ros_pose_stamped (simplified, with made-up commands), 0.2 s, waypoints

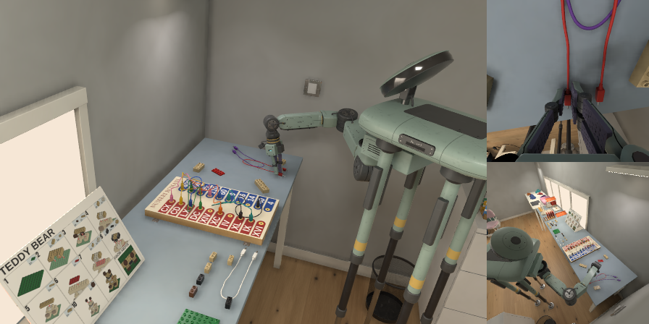R 678 65 802, -24 -9 -97, 33 -95 0, 11. Base. Camera -531 1322 1749, 67 -57 -47, -62 -78 7
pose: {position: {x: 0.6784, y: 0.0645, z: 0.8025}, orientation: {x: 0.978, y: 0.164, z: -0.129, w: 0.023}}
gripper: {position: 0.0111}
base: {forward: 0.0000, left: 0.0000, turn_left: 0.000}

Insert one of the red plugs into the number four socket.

pose: {position: {x: 0.6784, y: 0.0645, z: 0.8175}, orientation: {x: 0.978, y: 0.164, z: -0.129, w: 0.023}}
gripper: {position: 0.0004}
base: {forward: 0.0001, left: 0.0001, turn_left: 0.000}
